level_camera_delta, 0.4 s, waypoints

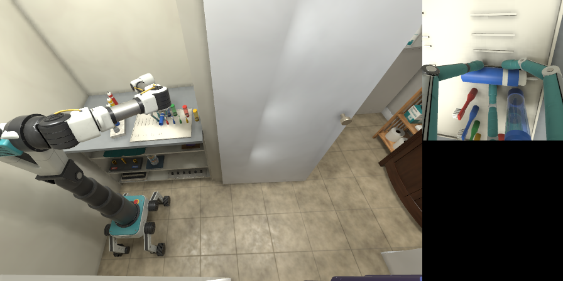R -456 971 929, 0 99 -17, 48 15 87, 37, tips 0 -24 199, 21 12 200, -23 13 201. Base. Camera 998, -8 81 59, 100 9 0

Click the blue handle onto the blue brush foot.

R499500500500500500483t500510499i490497499m518489497 B500500500
